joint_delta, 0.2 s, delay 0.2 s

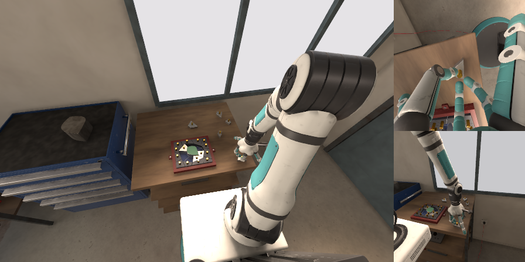R joints 25 18 137 -1 25 -138, 378 -152 54, 0 -1 -100, -39 92 -1, 19, tips 0 -18 147, 113 -37 129, 10 14 147, -10 14 147, -112 -37 129. Torso joints 725. Base. Camera 16 174 804, 61 -10 -79, -16 -99 0

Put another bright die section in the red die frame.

R499527498498477503501t500500500i500500500m500500500r500501500l500501500 B500500500
